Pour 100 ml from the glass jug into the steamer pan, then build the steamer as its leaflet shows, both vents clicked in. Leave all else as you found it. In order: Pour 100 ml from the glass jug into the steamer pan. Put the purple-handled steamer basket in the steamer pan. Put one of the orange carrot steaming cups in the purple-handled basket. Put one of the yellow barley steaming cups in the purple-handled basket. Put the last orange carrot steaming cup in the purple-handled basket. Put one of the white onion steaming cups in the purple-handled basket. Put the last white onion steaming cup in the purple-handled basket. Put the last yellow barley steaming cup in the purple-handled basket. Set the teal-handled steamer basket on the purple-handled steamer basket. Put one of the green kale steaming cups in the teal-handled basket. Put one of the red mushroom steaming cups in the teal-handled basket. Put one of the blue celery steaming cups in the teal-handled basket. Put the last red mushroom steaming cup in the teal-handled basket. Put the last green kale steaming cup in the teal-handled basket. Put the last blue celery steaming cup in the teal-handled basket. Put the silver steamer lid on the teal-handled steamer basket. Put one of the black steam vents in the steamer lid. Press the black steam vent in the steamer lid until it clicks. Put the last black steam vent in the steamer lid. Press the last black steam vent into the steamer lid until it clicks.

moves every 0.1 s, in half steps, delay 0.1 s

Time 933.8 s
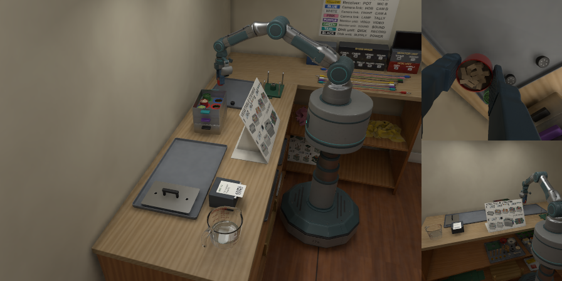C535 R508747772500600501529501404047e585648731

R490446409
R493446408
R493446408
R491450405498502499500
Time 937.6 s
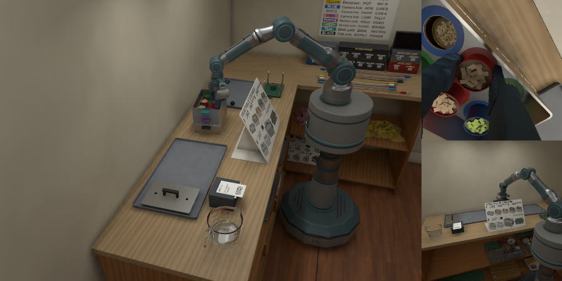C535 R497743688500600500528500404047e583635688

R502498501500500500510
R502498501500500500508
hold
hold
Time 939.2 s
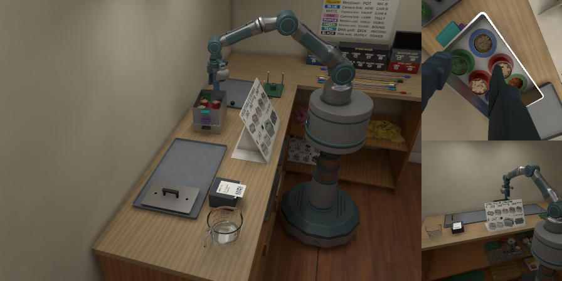C535 R496722704500600500537500407058e587629694

R495500611500480500500
R495512611500482500500
R497530605500480500500
R498552596502480501500
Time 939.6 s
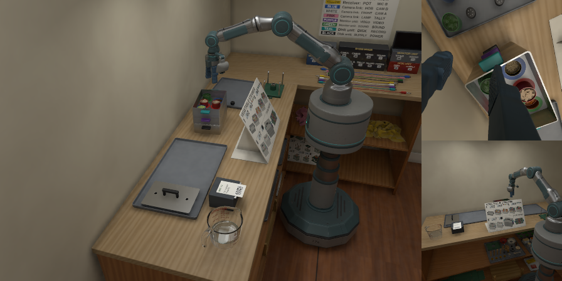C535 R494723728500600499551499414058e585635706

R498570582502480501500
R497584568502480501500
R497594558502482501500
R499598553502482501500
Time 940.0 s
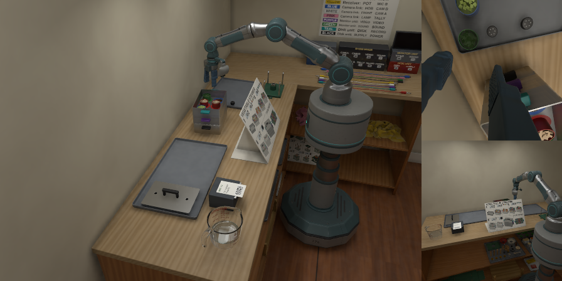C535 R493740745500600499563499423058e580645716

R499588547502484501500
R499572540501486501500
R500548525501490501500
R501520510
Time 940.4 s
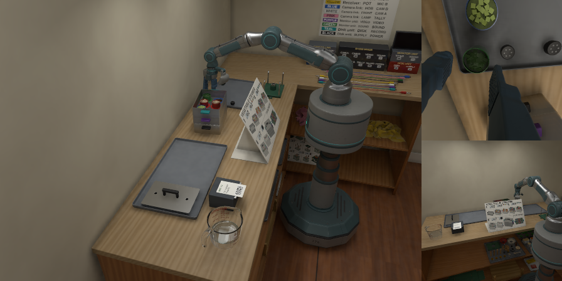C535 R493758755501600500572499430058e576658722

R503500500
hold
hold
hold
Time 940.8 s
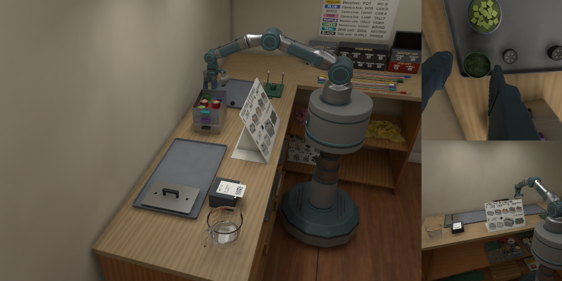C535 R493759756500600500573500431058e576660723

hold
R503498497
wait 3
R503506497
R504516496
R504532496
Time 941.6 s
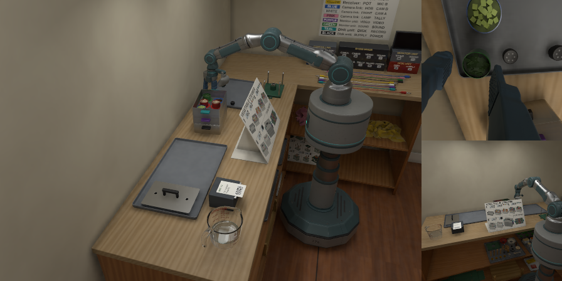C535 R493760756500600500572500431058e576660723

R503540497
R501536499
R501522501
R501508501
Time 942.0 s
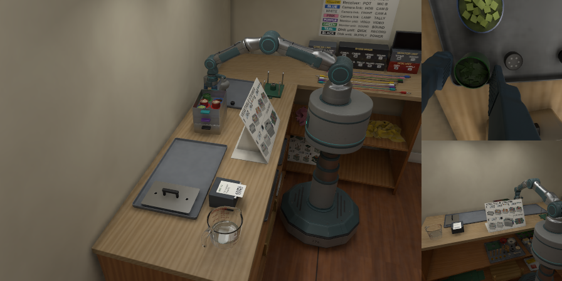C535 R493768755500600500572500431058e574664723

hold
hold
R501498499500500500483
hold
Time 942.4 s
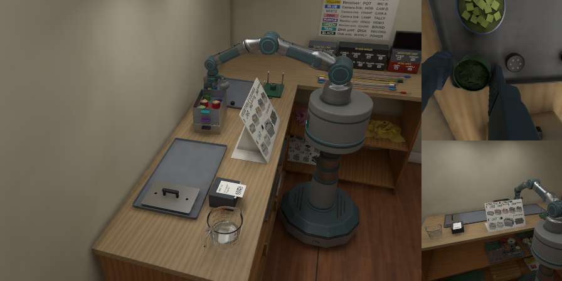C535 R493769756500600500572500431058e574665724

hold
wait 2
R504496499500500500493
R504496499500500500504
hold
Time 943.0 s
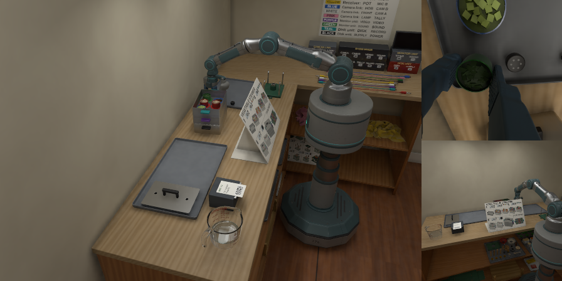C535 R493769756500600500572500431047e574666724

hold
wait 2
R501480499
R501460499
R503444497
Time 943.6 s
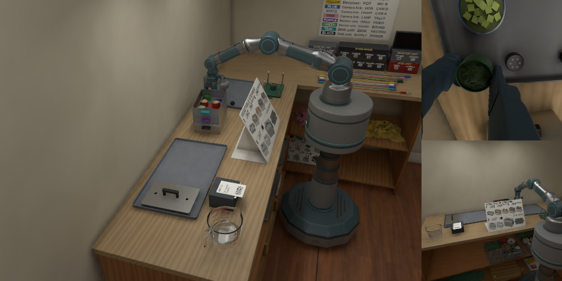C535 R493767756500600500572500431047e574665724

R504436496
R503418486500502500500
R502402473500504500500
R502394459500506500500
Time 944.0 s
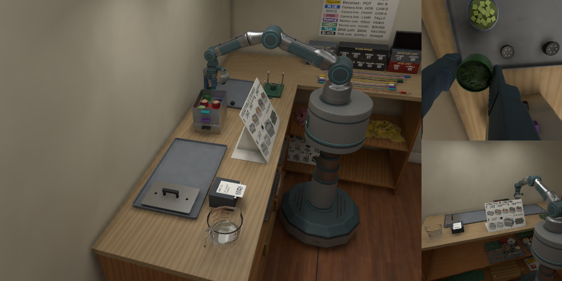C535 R493752754500600500572500430047e577657722

R504398449500508500500
R503410435500510500500
R503426419499510499500
R505450406499510499500
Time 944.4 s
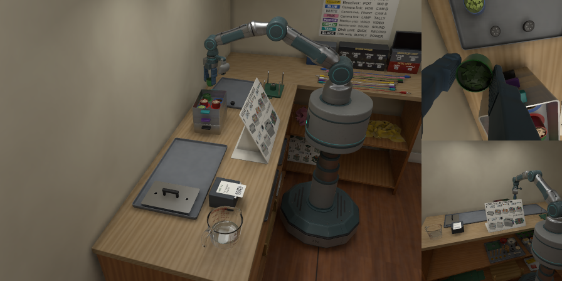C535 R493732742499600500567501426047e581644715

R504470396500508500500
R505484390500508500500
R506492387500508500500
R507498390498508499500
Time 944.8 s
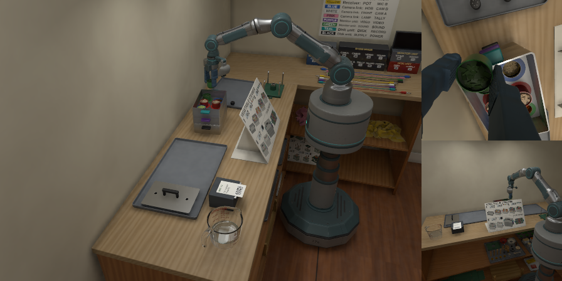C535 R493726719500600501562501421047e584636704

R505496390498508499500
R505498391499508502500
R506498390499508502500
R506496391500508500500
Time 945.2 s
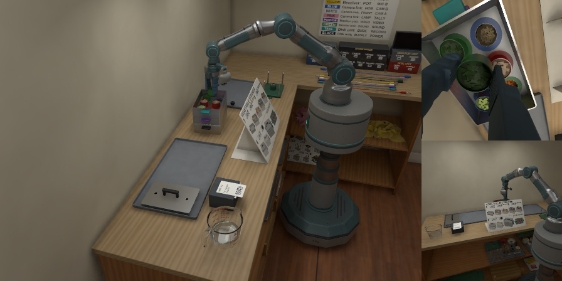C535 R494727695500600501557501418047e585633693

R505496394500508500500
R505496410497508501500
R506496432497506501500
R505496465
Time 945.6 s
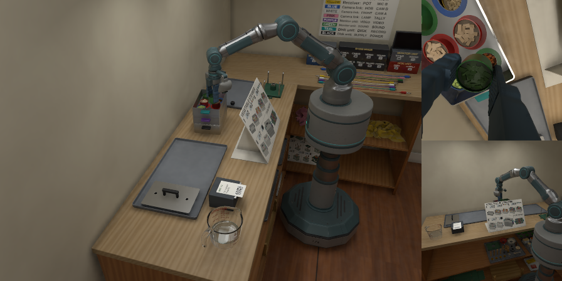C535 R494726674500600500552500414047e585632682

hold
hold
R503496502
hold
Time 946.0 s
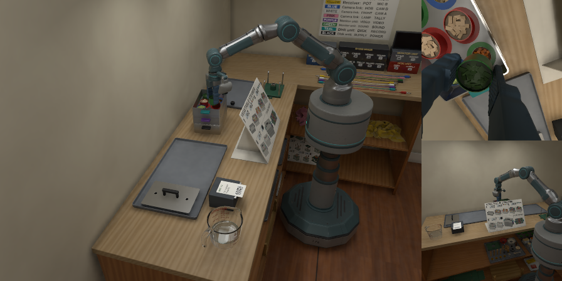C535 R495727671500600500551500414047e585633680

hold
R503496502
hold
hold
R503496502
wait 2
R503522502
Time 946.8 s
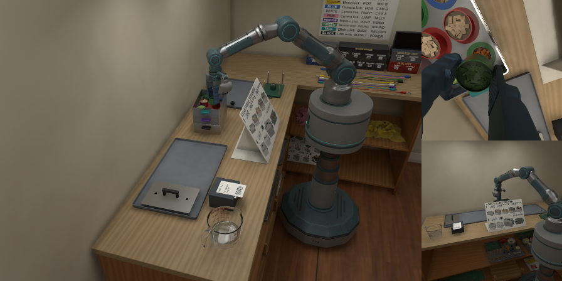C535 R495726671500600500551500414047e585633680

R503548502
R502560501
R502554501
R503540502
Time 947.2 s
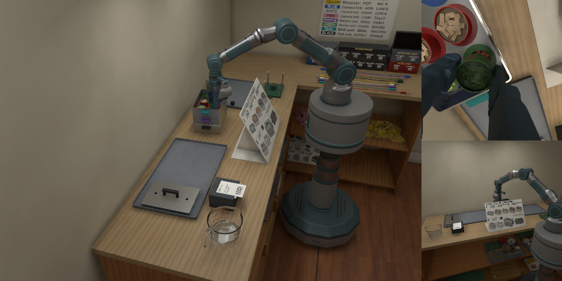C535 R495735671500600500551500414047e583636680

R503526502
R503514502
R503508502
R502504501
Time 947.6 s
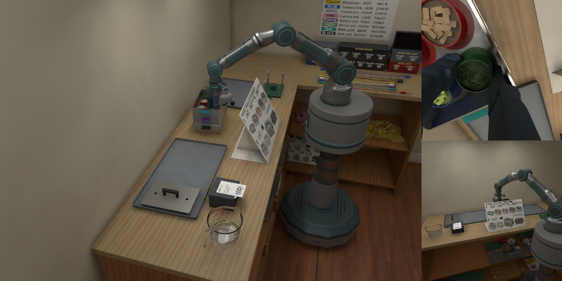C535 R495742671500600500551500414047e581638680

hold
hold
hold
R503496502500500500510
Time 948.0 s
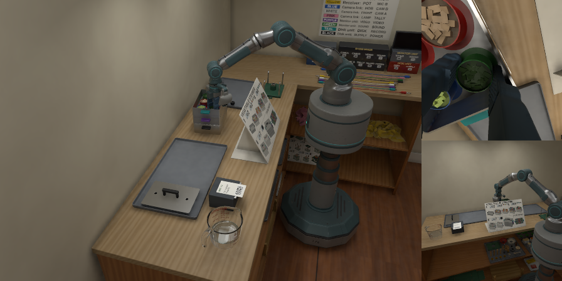C535 R494743671500600500551500414047e581639680

R503496502500500500508
hold
hold
R504496500
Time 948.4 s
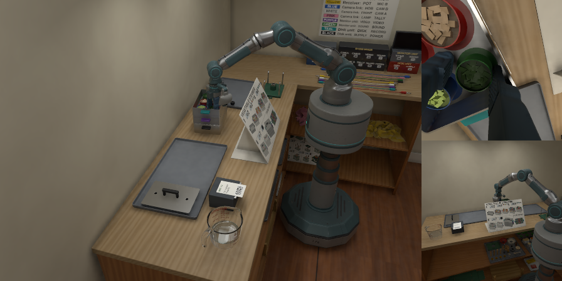C535 R494743672500600500551500414056e581639680

R505492499
R504470498
R503434499
R504414516500498500500
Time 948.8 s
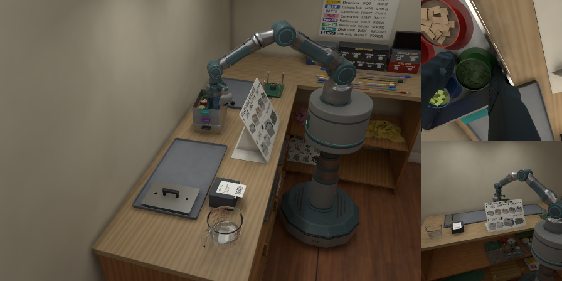C535 R495741671500600500551500414055e582637680

R508418545500492500500
R510438572500488500503
R511456590500486500500
R513472598500484500500
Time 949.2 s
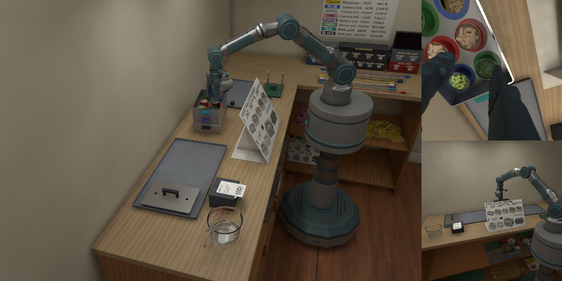C535 R496725679500600500556500417055e586630684

R513482601500484500500
R515490602501484498500
R514496602501484498500
R514504603500484500500
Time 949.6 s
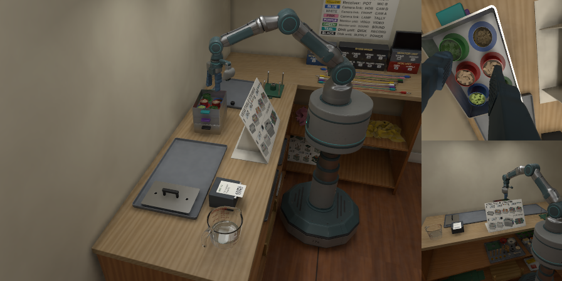C535 R498721701500600500565500424058e589628694

R514514603500484500500
R513524600501484501500
R512534597501484501500
R513544590501484499500
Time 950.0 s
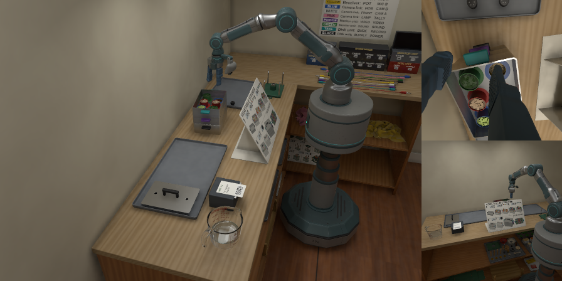C535 R500724722500600499574500433058e589629704

R512552586502484499500
R511558583501484502500
R511558582501486502500
R512558581501486502500
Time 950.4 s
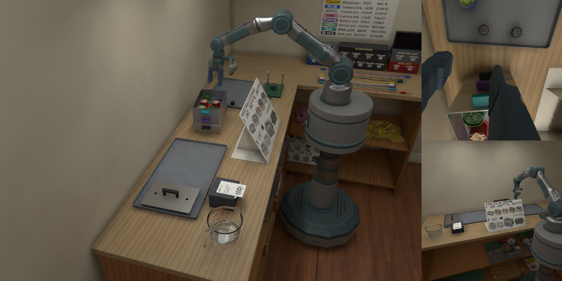C535 R502736742500600499582500443058e586635714

R510560582501484502500
R511560583500484500500
R510558582502484499500
R510552574503486501500
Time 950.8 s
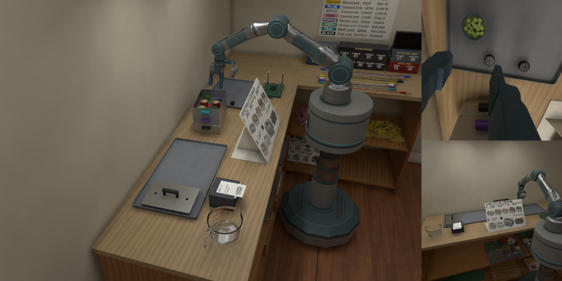C535 R504749759500600499588499453058e584645724

R510542557501490502500
R508526536501494502500
hold
R500498500
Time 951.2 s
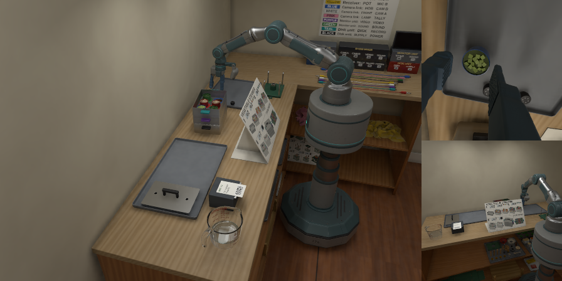C535 R506759773500600499592500460058e582654732

R501496497
hold
hold
hold
R500496496
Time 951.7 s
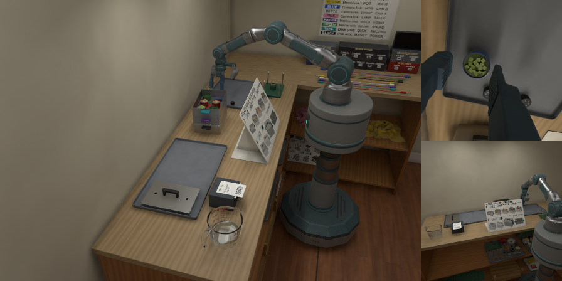C535 R506759773500600500592500460058e582654732

hold
R502498495
R503498497
hold
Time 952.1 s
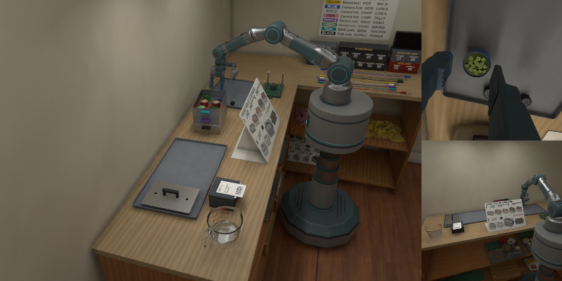C535 R506759773500600500592500460058e582654732

R502498499
R504504498
R504514498
R504530498
R501542497
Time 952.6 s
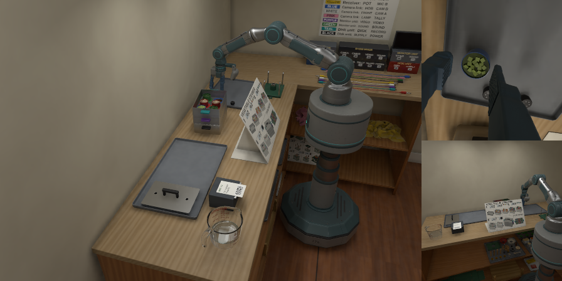C535 R506761773500600500592500460058e582655732

R501536497
R499522498
R500508500
hold
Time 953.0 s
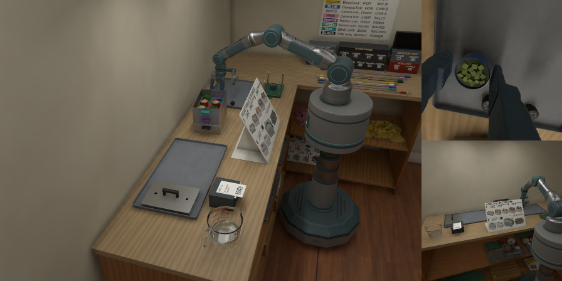C535 R506768773500600500592500460058e580659733

hold
R503496497500498500483
hold
hold
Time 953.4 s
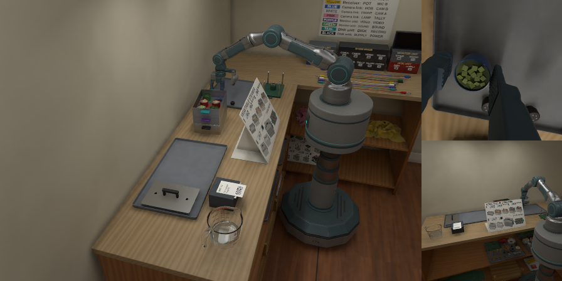C535 R506769773500600500592500460056e580660733

hold
hold
R502498499502500499493
hold
hold
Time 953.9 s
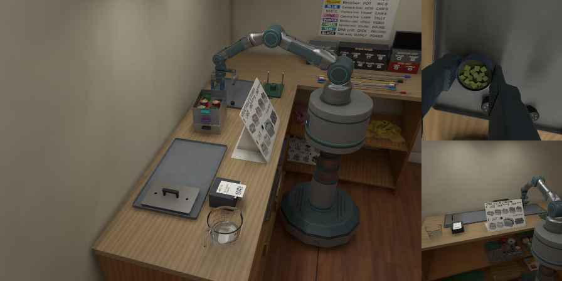C535 R506769773500600500592500461047e580660733

hold
hold
R502480499
R501462497
R503444497
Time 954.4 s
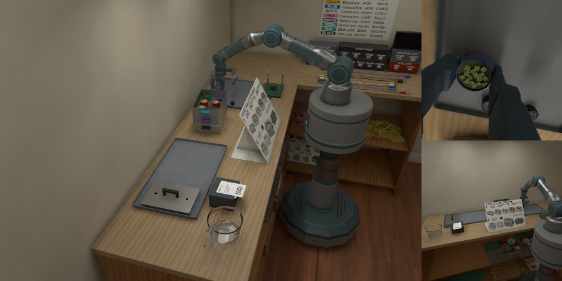C535 R506767773500600500592500461047e580659733

R504438494
R502428480500490500500
R501422461500480500500
R500424444500472500500
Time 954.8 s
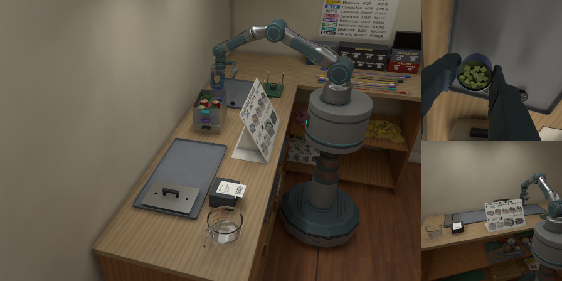C535 R506753770500600500594500465047e583651731

R500432437500468500500
R500438434498466501500
R503440434498466498500
R503444433500466498500
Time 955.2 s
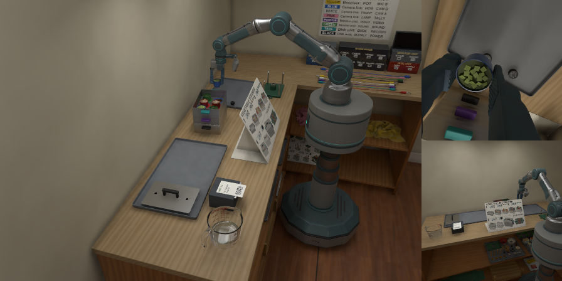C535 R506739757499600500599501489047e587639723

R501448430500466500500
R501456426498466500500
R500464424498466500500
R501474422500466500500
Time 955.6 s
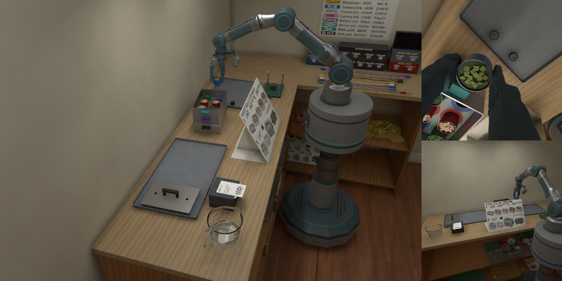C535 R505729742500600500599500514046e590631714

R501480419500466500500
R503488416498466500500
R502494416498468499500
R502496425500472500500
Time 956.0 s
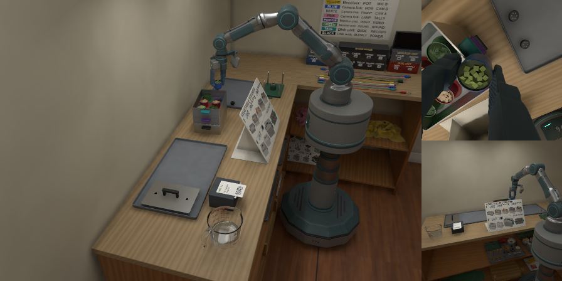C535 R505726724500600500592500539046e591627706

R502498439500476500500
R503496465
R502496489497496501500
hold
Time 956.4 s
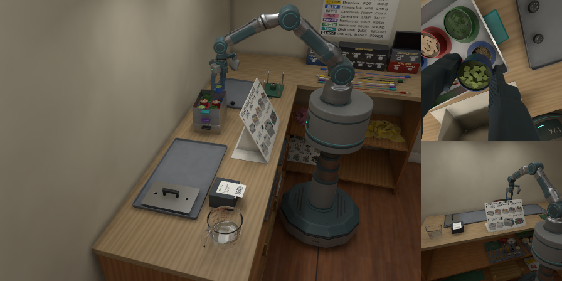C535 R505726713500600500586500551046e592625700

hold
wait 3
R503498502
hold
R503496502
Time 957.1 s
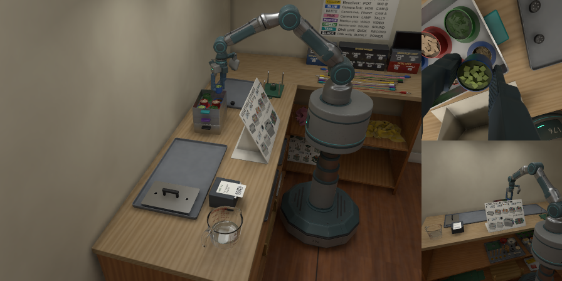C535 R505726713500600500586500552046e592625700

hold
hold
R502522501
R500548500
R501560498
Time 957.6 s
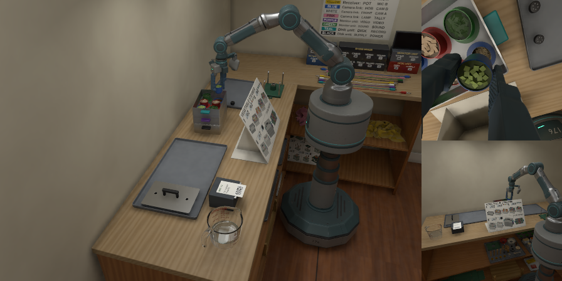C535 R505728714500600500586500552046e591626700

R503554499502500501500
R503538499
R503526499
R503516499
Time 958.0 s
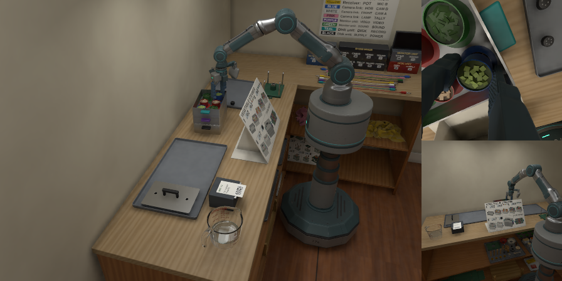C535 R505740714500600500586500551046e588630700

R504510500
hold
R502500501
hold
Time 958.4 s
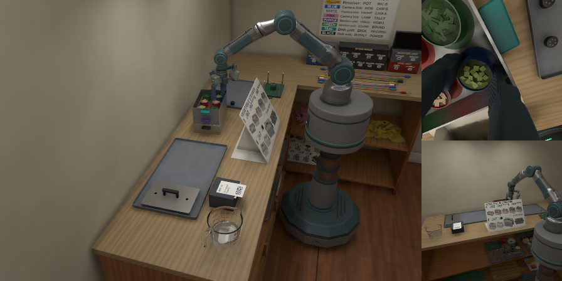C535 R505743713500600500586500552046e587631700

hold
R502498501
hold
hold
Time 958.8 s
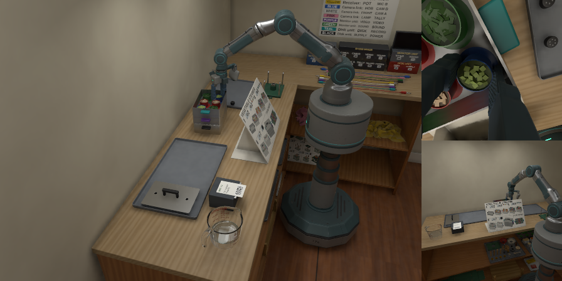C535 R505743713500600500586500552046e587631700

hold
hold
hold
hold
